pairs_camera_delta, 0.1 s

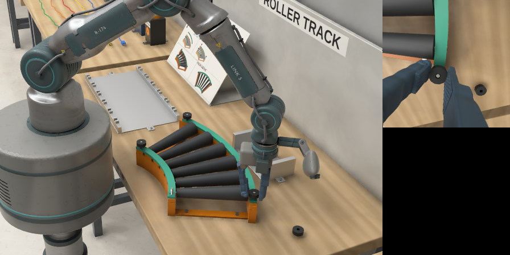R 181 177 1446, -2 85 53, 99 11 -13, 27. Base. Camera 1838, 3 -85 -52

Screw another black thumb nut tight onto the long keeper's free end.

position x=-4 y=+3 z=-6 rotation rx=-1.2 ry=+25.6 rz=+16.2 grip=-26 | base forward=+0 left=+0 turn_left=+0.0
